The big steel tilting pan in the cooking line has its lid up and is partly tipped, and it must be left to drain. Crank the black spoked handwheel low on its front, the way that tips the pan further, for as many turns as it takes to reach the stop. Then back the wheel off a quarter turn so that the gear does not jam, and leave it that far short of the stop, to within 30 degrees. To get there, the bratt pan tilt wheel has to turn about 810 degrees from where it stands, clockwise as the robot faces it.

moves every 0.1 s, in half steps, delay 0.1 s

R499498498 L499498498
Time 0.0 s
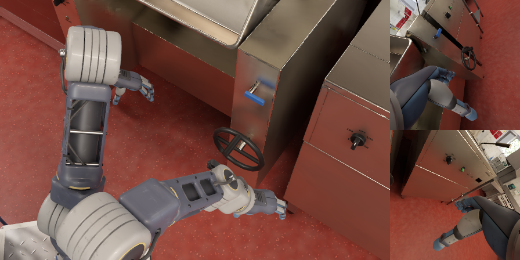C558 R533758357500600500599500516080t513490603i518589604m503590605r489590602e466657306 L453772447500600500401500484081t513510603i518411604m503411605r489410602e450666396

Lt506497501i500497499m500499500
Lt531478501i501492497m500492499r500497499
Lt549452489i503479488m500481496r499489496
Lt543431472i504474481m500470487r497477487
Lt509425460i504477481m500471483r496474483
Lt488446469m500485489
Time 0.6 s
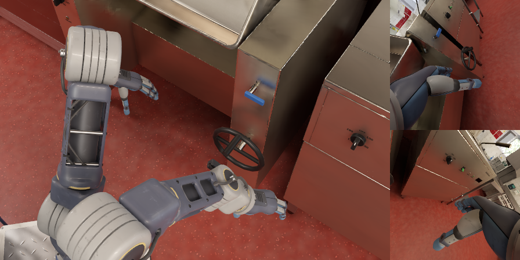C558 R533758357500600500599500516080t513490603i518589604m503590605r489590602e467657306 L453772447500600500401500484056t567456588i521389591m503385598r488393594e450666396

Li501496496m500491492r498491492
Lt489489493i500501500m500497497
Lt496498500i499516509m501507505r500503502
Lt501502501i498535509m501530513r502519511
Lt504504503i498543501m501546508r503539511
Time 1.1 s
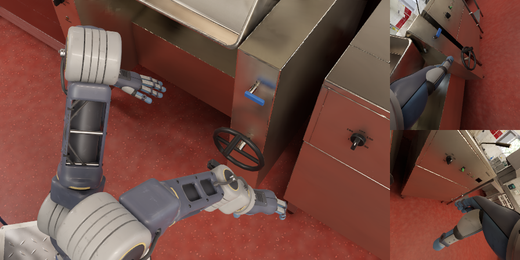C558 R533758357500600500599500516080t513490603i518589604m503590605r489590602e467657306 L453772447500600500401500484017t550415564i521392593m504378592r485382586e450666396

Lt503504502i498532493m500543498r503543502
Lt503503501i499515493m500527494r502531496
Lt502501500i500505497m500511496r501515496
Lt501501501r500507497
Lm500501499r500504498
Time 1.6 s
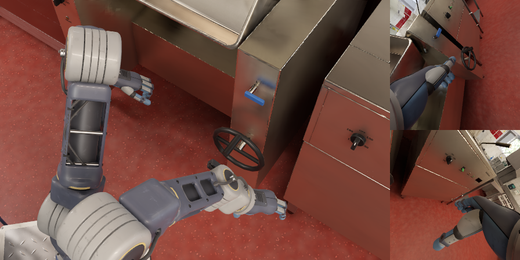C558 R533758357500600500599500516080t513490603i518589604m503590605r489590602e467657306 L453772447500600500401500484000t554419566i519432589m504428594r489431591e450666396

R496498484 L504506491502504503500
R494498462 L517518477502508508500
R493498432 L531532462504512511500
R493498407 L543546450506514515500
R491498399 L550554442507514517500
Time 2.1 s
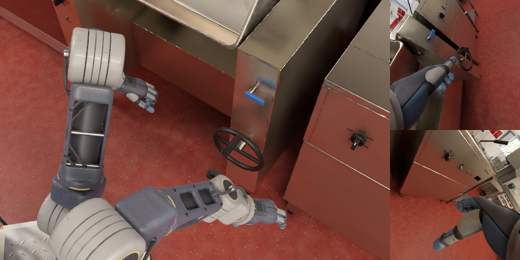C558 R532758347500600500599500516080t513490603i518589604m503590605r489590602e463654300 L457778441493600503401493491000t554420567i520432589m504429593r489434589e455666394

R489498405 L552556438507516517500
R491498424 L553554440504516516500
R495498447 L554554441504516516500
R496500472 L556556445507516517500
L557556447507514517500
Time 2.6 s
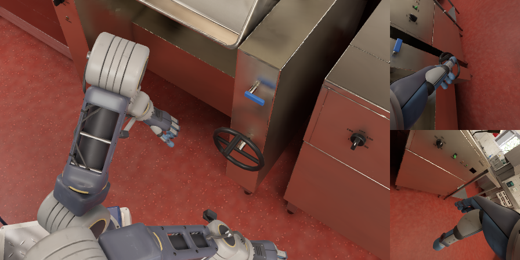C558 R530758327500600500599500516080t513490603i518589604m503590605r489590602e458651292 L472793425478597510403478504000t554420567i520432589m504429593r489434589e467669391

R499498498 L558556448506514515500
L560556452506516515500
L563554457504516516500e598548462
L570554465504516516500e613560440
L568546482507516517500e592556443
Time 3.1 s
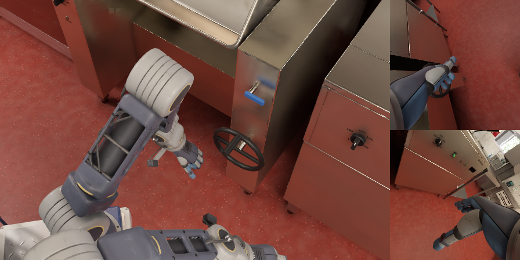C558 R530758327500600500599500516080t513490603i518589604m503590605r489590602e458651291 L488809413466592519409463517000t554420567i520432589m504429593r489434589e490681383

L559534498507516517500
L544520509506514515500
L529508514505512513500
L513502511504508507500
L504498507
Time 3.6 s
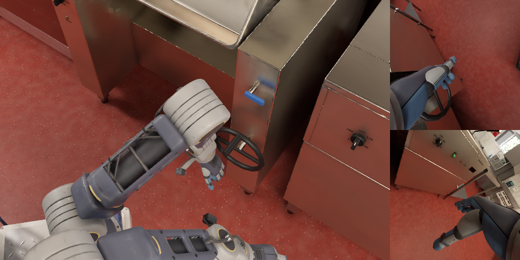C558 R530758327500600500599500516080t513490603i518589604m503590605r489590602e458651291 L500816414456585530418449525000t554420567i520432589m504429593r489434589e498687379

hold
L500498500500500500500
L499498498
hold
L497498499
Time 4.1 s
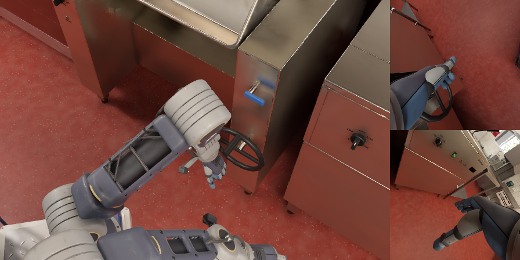C558 R530758327500600500599500516080t513490603i518589604m503590605r489590602e458651291 L501816414456585530418449526000t554420567i520432589m504429593r489434589e498687379

hold
hold
R496498498
hold
hold
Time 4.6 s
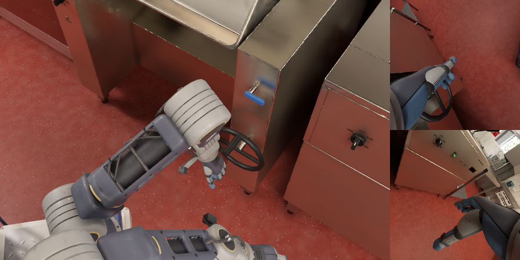C558 R530758326500600500599500516080t513490603i518589604m503590605r489590602e457651291 L500816414456585530418449526000t554420567i520432589m504429593r489434589e498687379

L501498502
L508498509
L516498521
L523496533
L527496540i499511494m500512494r501512493
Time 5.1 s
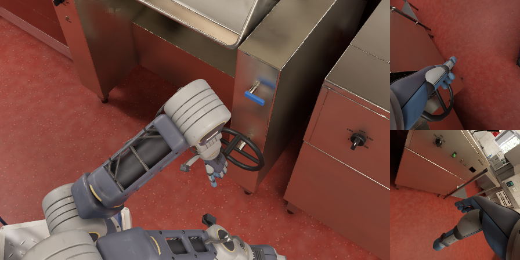C558 R530758326500600500599500516080t513490603i518589604m503590605r489590602e457651291 L503816417456585530418449526000t554420567i520432589m504429593r489434589e499689380

L527498540
L526498538i499510493m500512493r500501500
L523496535i500508492m500510492r499495504
L519494528i500508492m500509491
L514496520i500507492m500507491
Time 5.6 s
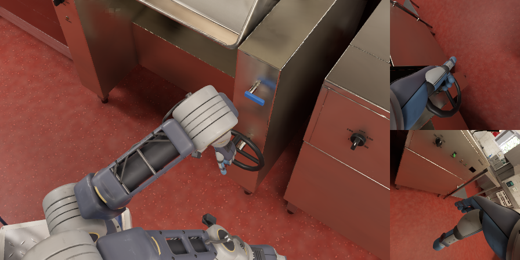C558 R530758326500600500599500516080t513490603i518589604m503590605r489590602e457651291 L510816427456585530419448526000t554420567i519447578m504446583r489438588e503694380

L511496515i500499501m500506491
L510494510i500501499m500501499r500505496
L508492507498498497500t499499499i500501498m500501498
L506494503496498493500t498499499i500502497m500502498r500506496
L506496503494498490500t497499499i500503497r500505497
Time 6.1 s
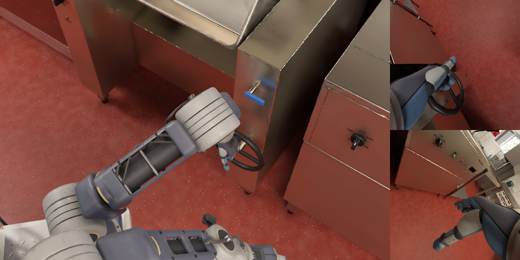C558 R530758326500600500599500516080t513490603i518589604m503590605r489590602e457651291 L512816429457585530418449527000t553419567i519451578m504451576r489440585e503696381

L505498501489498485500t496498499i500503496m500502496r500506496
L506502499485498478500t496498499i500503496m500502496
L506502499483498475500t496498499m500502496r500504497
L506502499482498473500i500502496
L508502498482498473500t498499500i500502496m500502497r500503498
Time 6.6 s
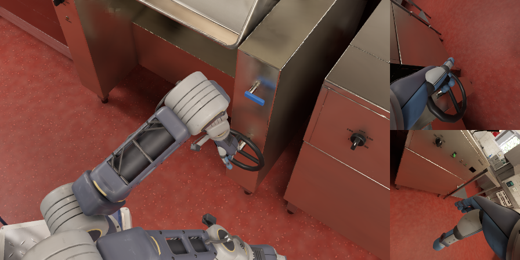C558 R530758326500600500599500516080t513490603i518589604m503590605r489590602e457651291 L513819429471594520412466532000t548417566i518456575m504454573r489446580e495695393

L508502498481498474500i500502497m500502497r500503498
L510502497481498474500t499500500i500502497m500502497r500503498
L510502497482496473500i500502496m500501496r500503498
L510502497482496473500i500502496m500501496r500503498
L511500496482498476500i500502496m500501496r500503497
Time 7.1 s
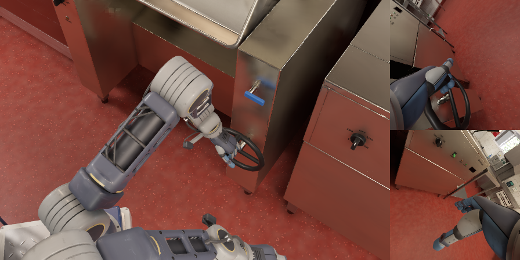C558 R530758326500600500599500516080t513490603i518589604m503590605r489590602e457651291 L516821428493600504407492535000t546416565i518461571m504458569r489449578e488699405

L511500496482498476500i500502496m500501496
L510500494481498474500m500501496r501502497
L510498494481498474500i500501496m500501496r501502497
L512498493483498475500i500501496
L512496493483498475500i500501496m500501496r500502497
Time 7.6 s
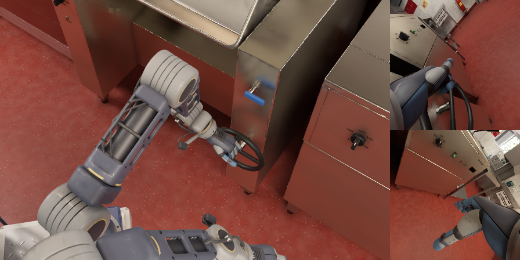C558 R530758326500600500599500516080t513490603i518589604m503590605r489590602e457651291 L519822426515598488408518534000t546416565i518465566m504462565r490452573e481707415

L512496493482500476500i500501496
L512494493482500476500i500501496m500500496r500502497
L512494493482500476500i500501496m500500496r500502497
L514492492482500476500i500501496m500500496
L514492492484498477500t499500500i501500496m500500496r500502497e490532515
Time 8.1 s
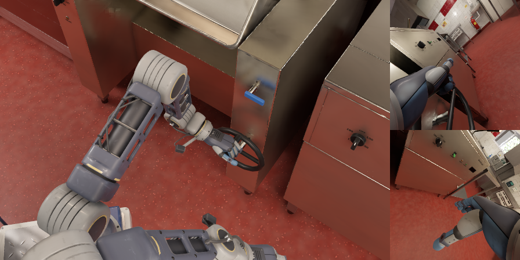C558 R530758326500600500599500516080t513490603i518589604m503590605r489590602e457651291 L522822424536589472415543529000t546416565i518469561m504465561r490455569e475717423

L519492489489498485500t501500500i501500496m500500496e503522505
L527494482t504501501i501500496r500501497e511506496
R499498498 L540496473t506502501i500500496m500500496r500501497
L554500465t506503501i500500496m501499496r500501497
L565510456m501499496
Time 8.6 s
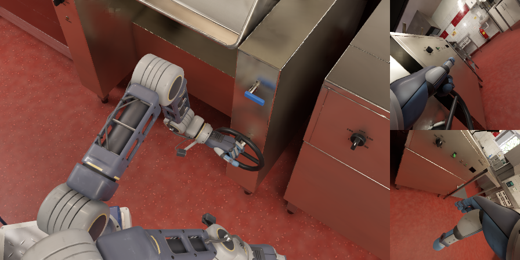C558 R530758327500600500599500516080t513490603i518589604m503590605r489590602e457651291 L527822421545583467419553525000t553419566i518473555m504470555r490457566e476721423

R499498498 L570522453m501499496r500501497
L567540452m500499496
L564556454m500498496r500501497
L553574463r500501497
L542586473
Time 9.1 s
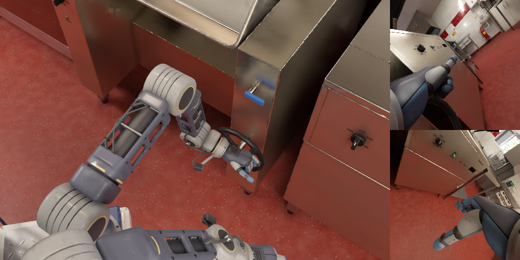C558 R530758326500600500599500516080t513490603i518589604m503590605r489590602e457651291 L540831411545583467419554525000t558421566i517475553m503473547r490458563e484731420

L526596485m501498500r500501497
L511600496i501497499
L495600507r500501497
L479596519
L462588531r500500497
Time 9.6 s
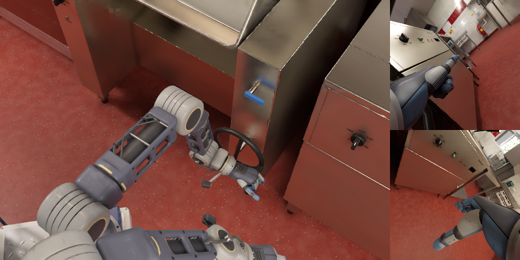C558 R530758326500600500599500516080t513490603i518589604m503590605r489590602e458651291 L542852409544584469419552527000t559422566i518474553m504472548r490460560e485751419

L451576540m500498499r500500497
L453554539
L462534534
R499498498 L474518524m500499497
hold
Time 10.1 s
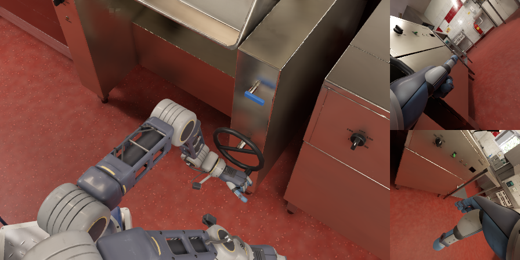C558 R530758326500600500599500516080t513490603i518589604m503590605r489590602e457651291 L534864415542586470418550529000t558422566i518473553m504470549r490461559e481761420

Li500498499
hold
R498498501 L485508518
L470516529
L450520542491496496500
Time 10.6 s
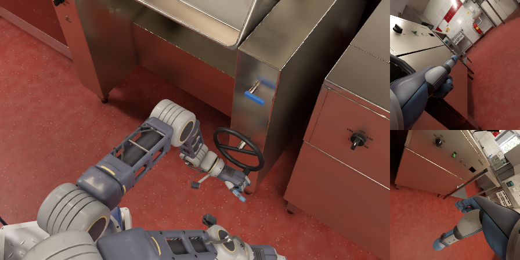C558 R530758326500600500599500516080t513490603i518589604m503590605r489590602e457651291 L534865415541586470418550530000t558422566i518473553m504470549r490461559e480762420

L427512558e453536518
L409496571t496498501r500500497
L407466574m501499497
L412436571
L426408561r500499496
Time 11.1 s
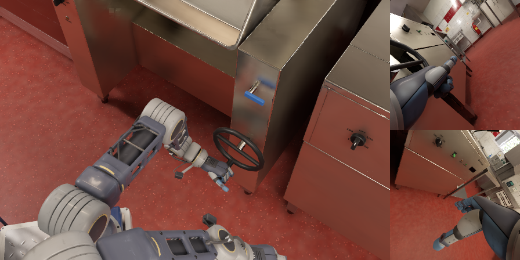C558 R530758326500600500599500516080t513490603i518589604m503590605r489590602e457652291 L516865428540586468418549529000t555421567i518473553m504470550r490463560e471761426

L443384549
L468368532r500498496
L492362514r500498496e504376507
L518366495r500498496
L539376480r500498496
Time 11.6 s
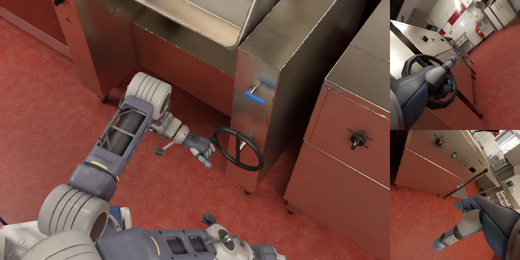C558 R530758327500600500599500516080t513490603i518589604m503590605r489590602e457651291 L506840435542584466419551527000t554420567i517475552m504471548r490466557e468737430

L558392464r500498496
L573408454r500498496
L585434444r500498496
L596456438r500498496
L601486435r500498496
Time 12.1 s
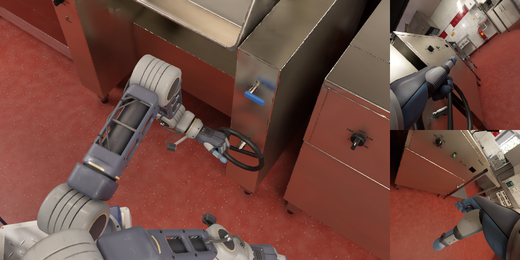C558 R530758327500600500599500516080t513490603i518589604m503590605r489590602e457651291 L521822424543583466419553526000t555420567i517476552m504473546r490468555e476721423

L600514433r500498496e561508462
L592544440e564534463
L582572446r500498496e555560471
L562596460
L543614475
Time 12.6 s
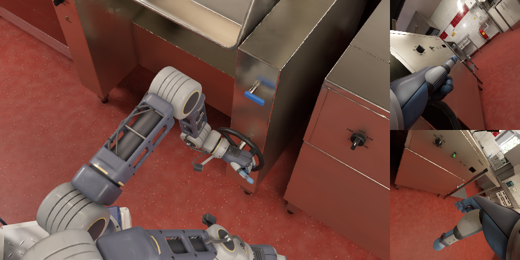C558 R530758326500600500599500516080t513490603i518589604m503590605r489590602e457651291 L540832410545583467420554526000t558422566i517475553m504473544r489468552e488732417

L518622495r500498497
L493622511
L469614530
L447600544
L430578559m500496501r501499496
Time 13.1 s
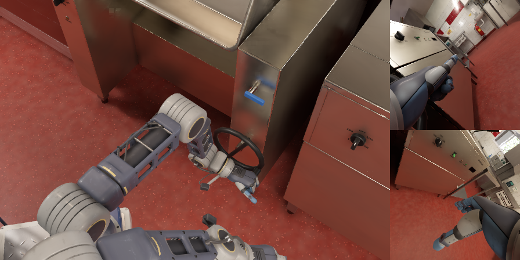C558 R530758326500600500599500516080t513490603i518589604m503590605r489590602e457651291 L540858411543585470420551530000t558422566i518474553m504472545r489468552e486757417

R499498498 L417554568
L407524574
L402494579r500499496e437520531
L406462577
L414432570
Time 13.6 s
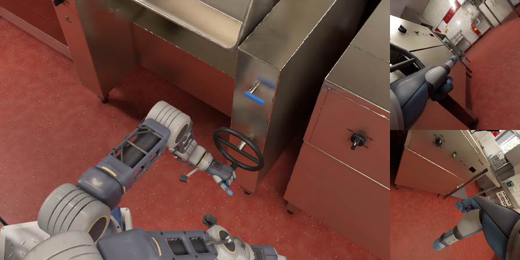C558 R530758326500600500599500516080t513490603i518589604m503590605r489590602e457652291 L520867425540586469419549531000t556421567i518475552m504471547r490468553e475763423

L428406560
L446384547
L471368530e488384519
R497498499 L495364512e505376504
L520368495e516374491
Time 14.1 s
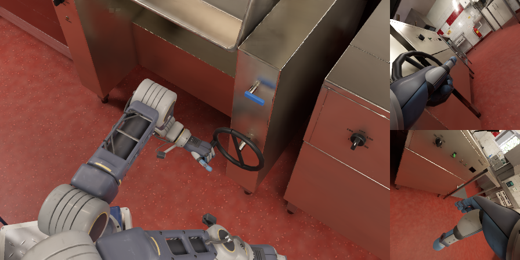C558 R530758326500600500599500516080t513490603i518589604m503590605r489590602e457651291 L506845435541585466419551529000t554420567i517476552m504472547r489469553e470742429

L539378480e525380479
L559394466
L575412454
L588436445
L596460438
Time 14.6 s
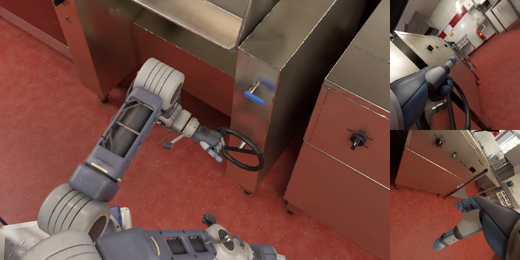C558 R530758327500600500599500516080t513490603i518589604m503590605r489590602e457652291 L518823426543584465419552527000t555420567i517477552m503473546r489469552e478722423

L599490436
L599518436r501497497
L591550441r501497497
L580576450
L558600464r500498496
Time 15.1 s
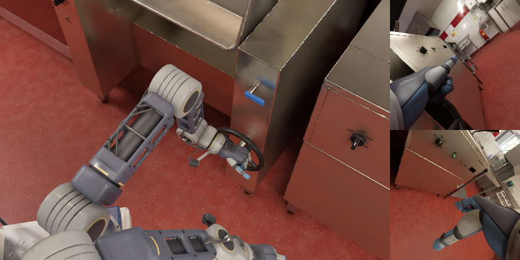C558 R530758326500600500599500516080t513490603i518589604m503590605r489590602e457651291 L538828412545583466420554526000t558422566i517476553m503474544r490470550e488729417

L538614478e527608482
L512622498e510618490
L488620516
R499498498 L464610534
L445594548
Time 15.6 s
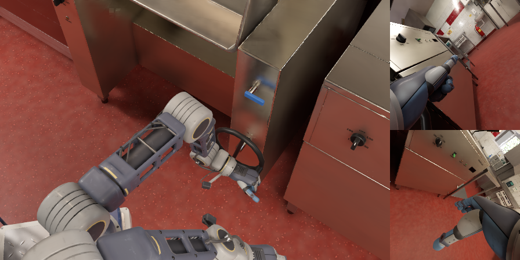C558 R530758326500600500599500516080t513490603i518589604m503590605r489590602e458651291 L542855409543585469420552529000t559422566i518474554m503473544r490469550e490754415

R500498500 L432570558
L428544560
L440522553
L457506541
L471500530
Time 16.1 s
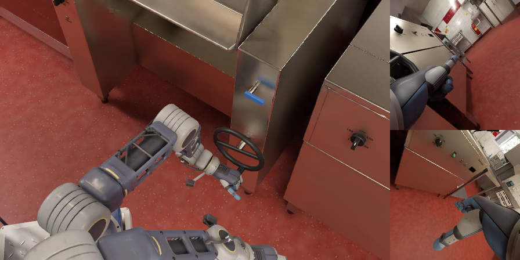C558 R530758326500600500599500516080t513490603i518589604m503590605r489590602e458651291 L529867418541586469419550531000t557422567i518474552m504472545r490468551e481764418

hold
hold
hold
L488496519
L484496521
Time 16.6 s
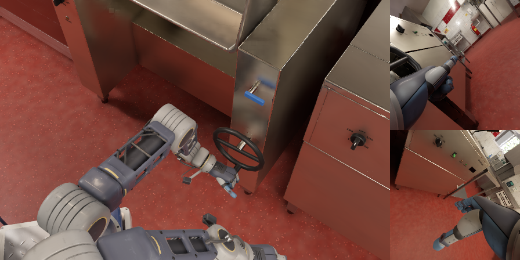C558 R530758326500600500599500516080t513490603i518589604m503590605r489590602e457651291 L527867419540586469419549531000t557421567i518474552m504472546r490468552e481765419

L482496524
L480494525
L480494525
L480494525
L480492525
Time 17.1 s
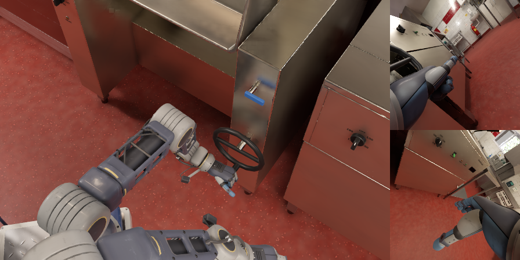C558 R530758326500600500599500516080t513490603i518589604m503590605r489590602e457651291 L525868421540586468419549532000t556421567i518475552m504472546r490468552e480765419

L480492525
L480492525
L480490525
L480490525
L476490527
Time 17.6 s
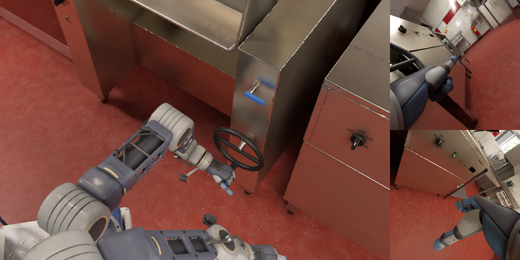C558 R530758326500600500599500516080t513490603i518589604m503590605r489590602e457651291 L524867422540586468419549532000t556421567i518475552m504472546r490468552e479765420

L475488528
L500498500500500500500
hold
hold
hold
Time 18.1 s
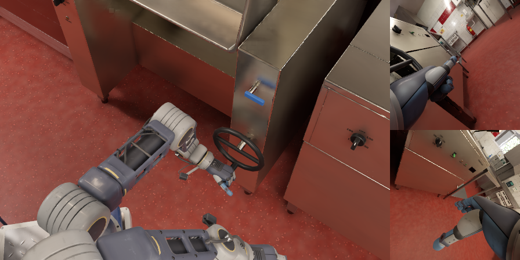C558 R530758327500600500599500516080t513490603i518589604m503590605r489590602e457651291 L524868421538587468420548535000t555421567i518474552m504472546r490469551e480765419

R499498498 L498498504
hold
L505496497
L520496486
R499498498 L540488473
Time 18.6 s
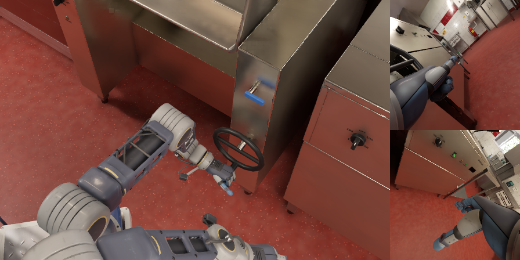C558 R530758327500600500599500516080t513490603i518589604m503590605r489590602e457651291 L525868421539586467420549534000t555421567i518475552m504472546r490469551e480765419

L556478461
L562466455
L559452459
L551440464
L543430471
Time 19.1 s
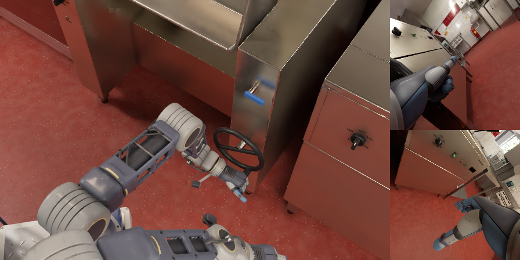C558 R530758326500600500599500516080t513490603i518589604m503590605r489590602e457651291 L537861412541585467420551532000t555421567i518473556m503473549r490469551e488757416

L532428479
L519428489e525422488
L510438494e518436492
L504454500e509450495
L503468501
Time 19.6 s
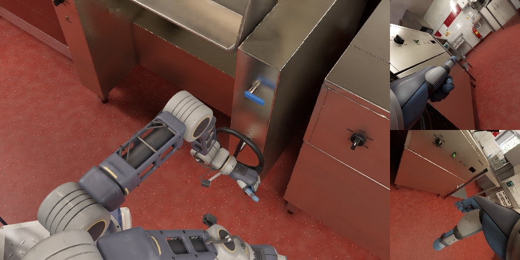C558 R530758326500600500599500516080t513490603i518589604m503590605r489590602e457651291 L543847408541585467420551532000t555421567i518473557m504473550r490469551e491742415

hold
hold
hold
L500488500i500500494m501498495r500499499
L498488497i500494512m501495515r501494517
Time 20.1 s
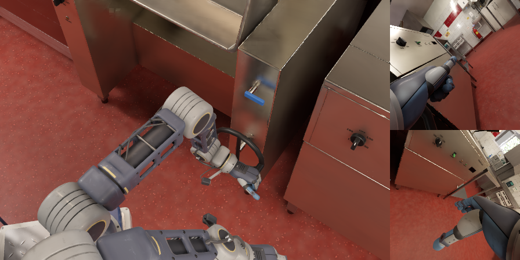C558 R530758326500600500599500516080t513490603i518589604m503590605r489590602e457651291 L543845407541585467420551532000t555420567i518473557m504473550r490469551e491741415

L497490495i500476527m501480534r500475534
L496492493i501464529m500457541r499467533
L495498491i501468517m500457528r498470520
L492500491i501481507m500474511r499484506
L491498489i501490502m500491502r500494501
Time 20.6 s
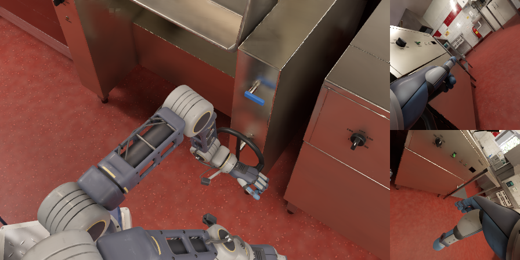C558 R530758326500600500599500516080t513490603i518589604m503590605r489590602e457651291 L542844406540586468419550532000t554420567i519439586m504433593r489438588e492739414

L490498487
L486498480i500498500
L480498472
L472498463
L466498453e512492489
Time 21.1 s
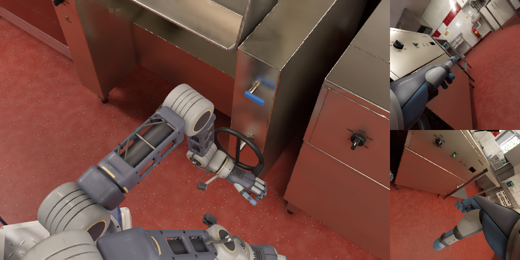C558 R530758326500600500599500516080t513490603i518589604m503590605r489590602e457651291 L538844401540586468419549532000t554420567i519432588m504430593r489435589e492737414

L461498444e562502439
L459498441e600520392
L460498442500500500500e596534378
L461498444e571540390
L467498450e549538409
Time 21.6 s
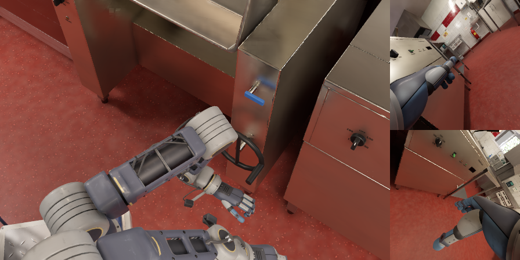C558 R530758326500600500599500516080t513490603i518589604m503590605r489590602e457651291 L527844386540586468419549532000t554420567i519433588m504430593r489434589e511742390

L473498460e532532431
L480498472e519524452
L486498483e511516471
L492498491e505508485
hold
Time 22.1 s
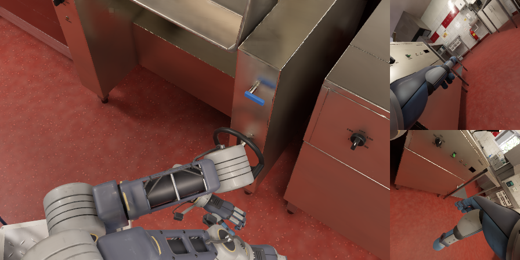C558 R530758326500600500599500516080t513490603i518589604m503590605r489590602e457651291 L521843378540586468419549532000t554420567i519433588m504430593r489434589e516748378

hold
hold
hold
hold
hold
